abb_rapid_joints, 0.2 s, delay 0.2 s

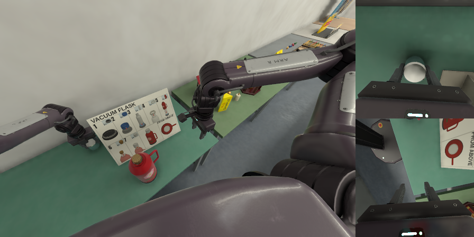R joints 119 53 -119 130 -75 10 64, 372 -201 212, 0 0 -100, 99 17 0, 51. L joints 86 36 -122 55 -59 16 129, 581 364 29, 0 0 -100, 25 -97 0, 54. Torso joints 777. Base. Head -18 52. Camera 128 -23 681, 58 -19 -79, -31 -95 0
T_ROB_R: MoveAbsJ [119.4,52.8,-119.2,129.5,-74.8,10.1,63.7], vmax, fine, tool0;
T_ROB_R: g_MoveTo 51.4;
T_ROB_L: MoveAbsJ [85.8,36.2,-122.1,54.6,-58.8,16.2,128.6], vmax, fine, tool0;
T_ROB_L: g_MoveTo 54.0;
Set_torso [777.3];
Set_base [0.0,0.0,0.0];
Set_head [-17.9,52.0];

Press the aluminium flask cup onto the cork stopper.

T_ROB_R: MoveAbsJ [119.8,52.8,-118.9,129.7,-75.1,10.5,63.9], vmax, fine, tool0;
T_ROB_R: g_MoveTo 51.6;
T_ROB_L: MoveAbsJ [96.3,44.6,-123.5,66.6,-64.4,15.3,122.7], vmax, fine, tool0;
T_ROB_L: g_MoveTo 44.3;
Set_torso [774.6];
Set_base [0.0,0.1,0.0];
Set_head [-17.8,52.0];
